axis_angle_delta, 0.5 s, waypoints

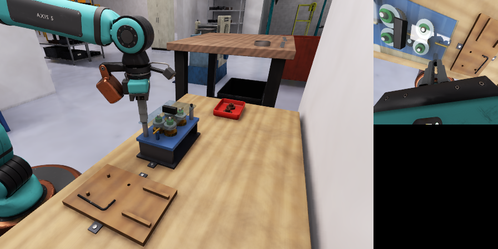R 659 139 143, 0 0 -100, 44 -90 0, 9. Camera 952 -309 412, -29 82 -49, 94 33 0

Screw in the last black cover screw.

position: 0.1 -0.1 0.0; rotation: -0.02 0.19 -0.98 0.4; gripper: 2.4
